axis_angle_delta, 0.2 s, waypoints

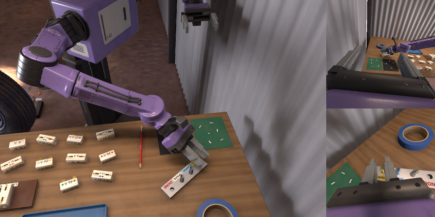R 698 -366 56, 85 -4 -53, -5 -100 0, 22. L 519 -8 273, 56 -83 -7, -83 -55 -4, 94. Camera 806 -788 707, -34 60 -72, 87 49 -1

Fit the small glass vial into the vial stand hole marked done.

right position: 0.3 0.0 -1.4; rotation: -0.69 -0.27 0.68 0.1
left position: 0.0 0.0 0.0
